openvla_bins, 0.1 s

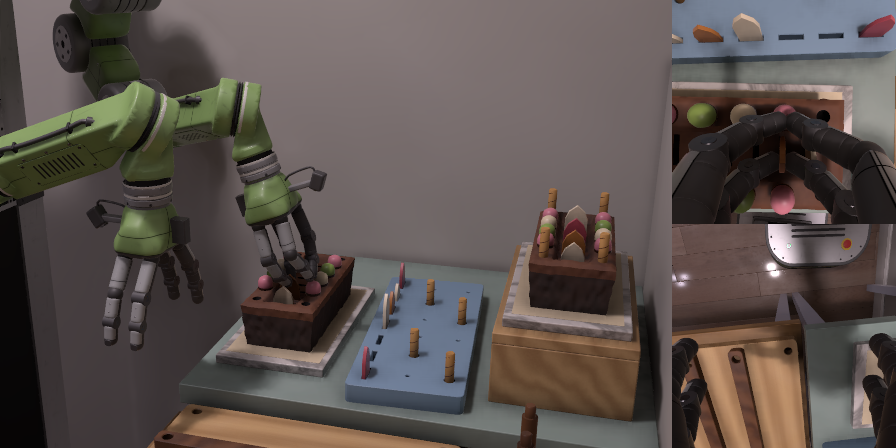R -231 115 1127, 0 95 32, 36 -30 89, 126, tips 18 -74 147, 18 74 147, -18 74 147, -18 -74 147. L -55 71 1272, 33 92 21, -28 31 -91, 0, tips 18 8 146, 18 -5 146, -18 -9 147, -18 7 147. Base. Camera 587, 0 -95 -32

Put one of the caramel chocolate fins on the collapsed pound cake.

128 128 128 128 128 128 255 128 128 128 128 128 128 128 128 128 128 128 128 128 128 128 128 128 128 0 128 128 128 128 128 128 128 128 128 128 128 128 128 128 128
